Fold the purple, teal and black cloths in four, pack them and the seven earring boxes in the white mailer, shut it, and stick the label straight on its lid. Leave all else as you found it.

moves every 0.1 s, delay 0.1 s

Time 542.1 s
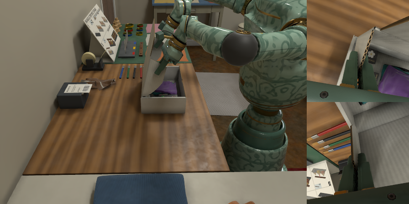C535 R505613533446584505487497401004e560557597 L504612464446584496488497599004e558561399

R511508501500501511500 L511508500500499511500
R510508500500501511500e500504501 L511509500500499511500
R510509500501501510500 L511509500499500510500
R509508501501501509500 L509509499499500509500
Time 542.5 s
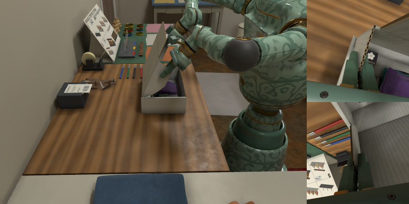C535 R510616533430572504488494401004e561560600 L509616464430572496489495599003e559564396

R508508501500500509500 L508508499500499509500
R506506500500500507500 L506507500500499507500
R504504500500501504500 L504505500500499504500
L502503500500500502500
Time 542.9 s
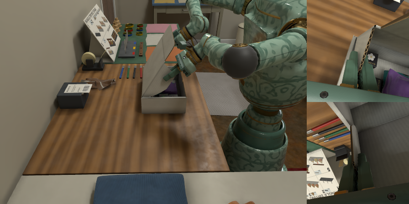C535 R513619533422563504489493401003e560564600 L512619464422562496490493599003e559569396

L501501500
R500500500
L501501500500499499500
hold
hold
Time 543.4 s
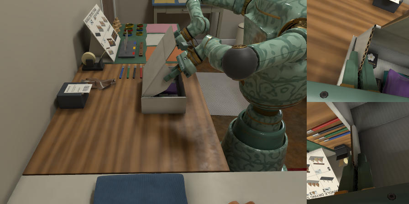C535 R513620533422562505488493401003e560565600 L512619464421561496490493599003e559570396

R502503501501500503500 L502503499500500502500
R504506501501500506500 L504506499499500506500
R506508501501500508500 L506508499499501508500
R506508501501499509500 L506508499499501508500e500512502
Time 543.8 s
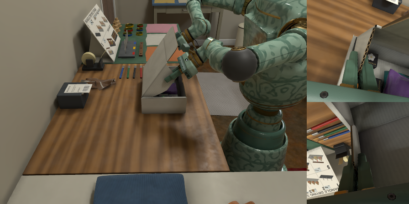C535 R514621533419558505489493401004e560567599 L513620464418558497491493599004e559572396

R506509500501499509500e500521500 L506509499499500508500e499512503
R506509500501500508500e502529501 L506509500499500509500
R505509500501500508500e504532502 L506510500499500509500e501523501
R505509501501500509500e505531502 L505510499499501508500e505528499
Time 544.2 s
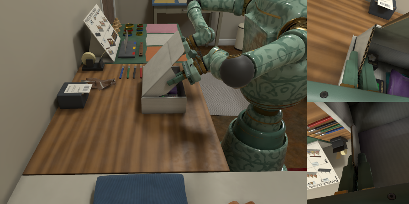C535 R516625533412547504492493401004e560576599 L516624464411546497493493600003e558577397

R504508501501500508500e505525501 L504508499499501507500e506524498
R503506501501500506500e505519501 L503506499500500506500e505519499
R502504501501500503500e505514501 L502504500500500503500e505514499
R501502500501500501500e504510501 L501502500500500501500e504510499
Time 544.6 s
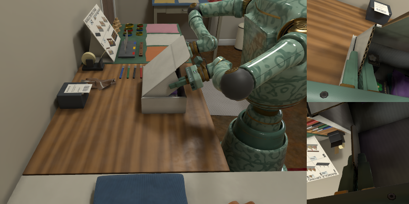C535 R518628533407535503494493400003e562587600 L517628464406535498495493600004e561588396

L501501500
R500500500500501500500
R500500500
hold
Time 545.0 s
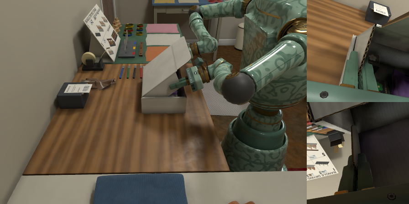C535 R518628533406534503494493400003e563590601 L518628464406534498495493600003e562590396

R500500500500500500513 L500500500500500500513
hold
hold
hold
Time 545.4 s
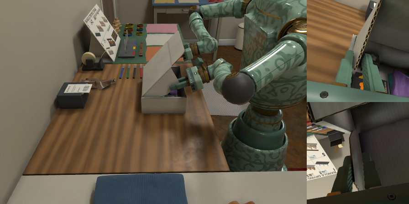C535 R518629533406534503494493400016e563590601 L517628464406534498495493600016e562590396

hold
R500500501 L501500499
R502499502e504506503 L502499498
R508497502500500503500e509516505 L508497498500500503500e506511497
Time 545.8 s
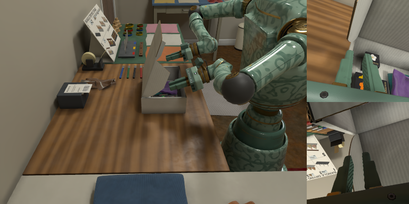C535 R518629533406534503494493400016e563590601 L518628464406534498495493600016e562590396

R515495501500500506500e512523504 L514495500500500506500e511522497
R519494500500500507500e513526502 L519494501500500507500e513527498
R520494500500500508500e514527502 L520494500500500508500e514528498
R520495500500500509500e515526501 L520494500500500509500e516527498
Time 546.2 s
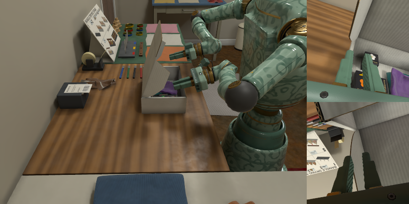C535 R524627534404528503494493400016e568598603 L523627463404528498496493600016e566598394

R519495500500500508500e515523500 L519494500500500508500e515523499
R512496500500500505500e510514500 L513496500500500505500e510514500
hold
R500500500
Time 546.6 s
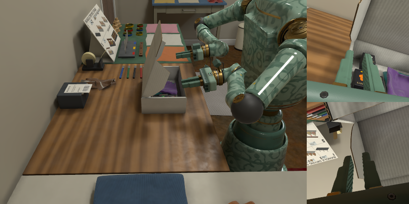C535 R531625534402518503495492400016e574607603 L530625463402518498496493600016e571607394

hold
hold
hold
L500501500
hold
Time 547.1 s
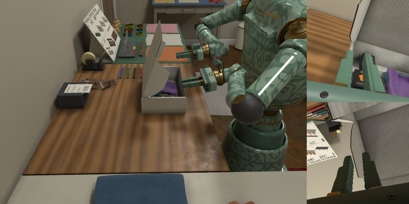C535 R531625534402517503495492400016e574607603 L530625463402518498496493600016e571607394

hold
hold
R497497502502497501508 L496498498499503501508
R492495505503493502500 L492496495497507502500
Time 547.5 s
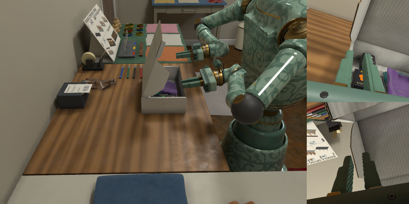C535 R531625534402517503496493400016e574607603 L530625463402517498497493600016e571607394

R486493508505489503500 L487493491494511504500
R483491511507486505500 L482491489493515505500
R481490513508484505500 L480491488493516504500e512456470
R482490512508484504500e518463528 L482491488493516504500e522469471
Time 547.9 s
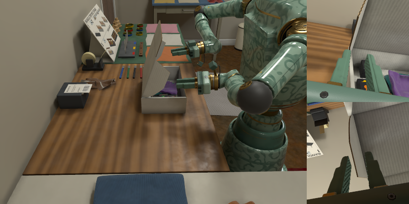C535 R524622538402511486514502401024e573592611 L523622459402511515516502599024e570591385

R485492509506487503500e521480523 L486492491494513504500e520479477
R489494505504491502500e515488514 L489494494496509502500e514487486
R488494501502495499500e504489505 L488495499497505499500e507491494
R486493496502499496500e495489498 L486494504498501496500
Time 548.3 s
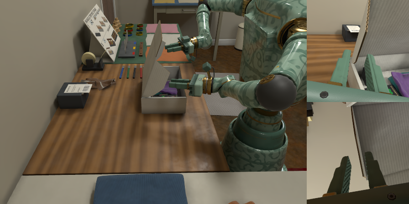C535 R518619541405509471530511405024e580581621 L517619456405509531532511594024e578581376

R485493494502501493500e490487493 L484493506498499493500
R484493494503501490500 L484492506497499490500
R485492494504502488500 L486492506496498487500
R488492495505502486500 L488493505495498486500
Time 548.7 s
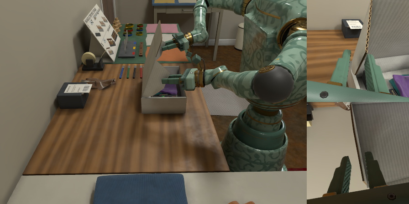C535 R510615539407522472531511406024e577574619 L510616459407522530532511594024e575576377

R491494496505502484500 L491494504494498484500
R494496497505502483500e491468488 L494495502494498483500
R497497498506502482500 L497497501494498483500
R499498500506502482500 L499498500495497483500
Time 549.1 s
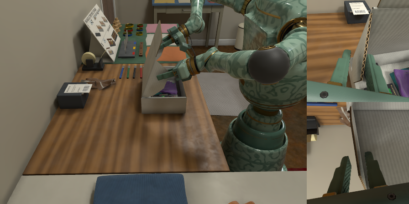C535 R507613537414545477531511405024e573562615 L506613460414546524532511594024e571564381

R500499500506502482500 L500499500495497482500e493470514
R500500500506502482500 L500499500494498482500
R501500500505502484500 L501499500494498484500
R501499500504502486500 L501499500496498486500
